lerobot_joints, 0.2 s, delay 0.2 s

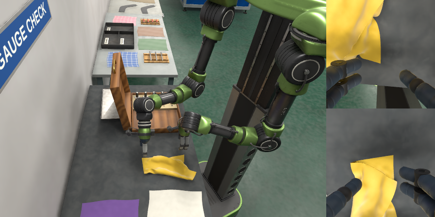R joints -15 6 97 32 -79 127, 513 -44 117, 0 1 -100, -35 -94 -1, 49, tips 0 -34 146, 12 32 146, -12 33 147. L joints -31 -11 116 40 -95 108, 322 -5 117, 0 -1 -100, -35 -94 1, 49, tips 0 34 145, 12 -33 147, -12 -33 147. Torso joints 781. Base. Camera 813 597 1015, -39 -64 -66, -89 46 7
{"right_j1.pos": -15.1, "right_j2.pos": 6.4, "right_j3.pos": 97.5, "right_j4.pos": 32.4, "right_j5.pos": -79.4, "right_j6.pos": 126.7, "right_grip.pos": 39, "right_thumb_x.pos": 0.0, "right_thumb_y.pos": -34.0, "right_thumb_z.pos": 145.8, "right_index_x.pos": 11.5, "right_index_y.pos": 32.3, "right_index_z.pos": 146.3, "right_middle_x.pos": -11.5, "right_middle_y.pos": 32.8, "right_middle_z.pos": 146.6, "left_j1.pos": -30.8, "left_j2.pos": -10.6, "left_j3.pos": 115.7, "left_j4.pos": 39.9, "left_j5.pos": -94.9, "left_j6.pos": 107.6, "left_grip.pos": 39, "left_thumb_x.pos": 0.0, "left_thumb_y.pos": 33.8, "left_thumb_z.pos": 145.4, "left_index_x.pos": 11.5, "left_index_y.pos": -33.0, "left_index_z.pos": 146.5, "left_middle_x.pos": -11.5, "left_middle_y.pos": -32.6, "left_middle_z.pos": 146.9, "t1.pos": 781.4, "forward.pos": 0.0, "left.pos": 0.0, "turn_left.pos": 0.0}

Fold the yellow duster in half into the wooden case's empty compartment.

{"right_j1.pos": -15.0, "right_j2.pos": 4.7, "right_j3.pos": 93.8, "right_j4.pos": 33.1, "right_j5.pos": -74.9, "right_j6.pos": 123.7, "right_grip.pos": 27, "right_thumb_x.pos": 0.0, "right_thumb_y.pos": -26.6, "right_thumb_z.pos": 144.3, "right_index_x.pos": 11.5, "right_index_y.pos": 27.7, "right_index_z.pos": 145.8, "right_middle_x.pos": -11.5, "right_middle_y.pos": 27.7, "right_middle_z.pos": 146.0, "left_j1.pos": -29.0, "left_j2.pos": -11.6, "left_j3.pos": 110.7, "left_j4.pos": 40.0, "left_j5.pos": -91.4, "left_j6.pos": 102.4, "left_grip.pos": 26, "left_thumb_x.pos": 0.0, "left_thumb_y.pos": 27.1, "left_thumb_z.pos": 144.3, "left_index_x.pos": 11.5, "left_index_y.pos": -26.3, "left_index_z.pos": 145.8, "left_middle_x.pos": -11.5, "left_middle_y.pos": -27.1, "left_middle_z.pos": 145.9, "t1.pos": 781.4, "forward.pos": 0.0, "left.pos": 0.1, "turn_left.pos": 0.0}
